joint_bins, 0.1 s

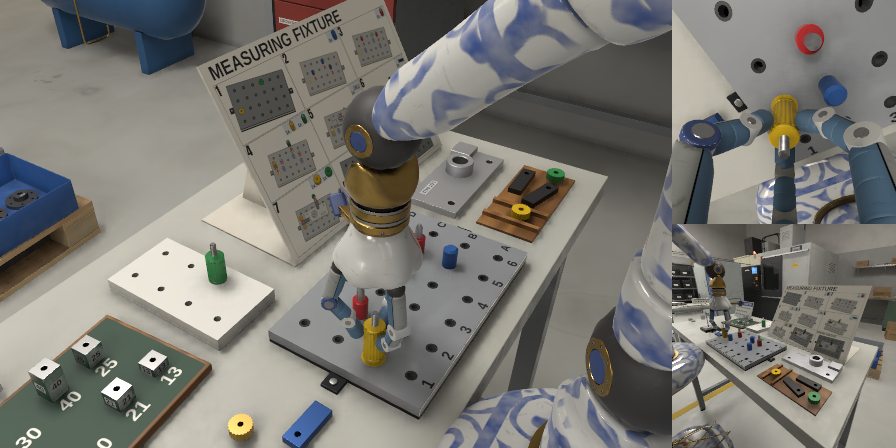R joints 54 -5 50 138 7 46 142, 332 -4 69, 0 1 -100, -87 -49 0, 21, tips 0 -19 147, 16 10 147, -16 10 147. Torso joints 473. Base. Camera 85 442 593, 45 -67 -60, -83 -55 -1

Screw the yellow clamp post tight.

123 129 123 128 126 128 92 42 128 126 128 129 129 128 128 128 128 128 128 128 128
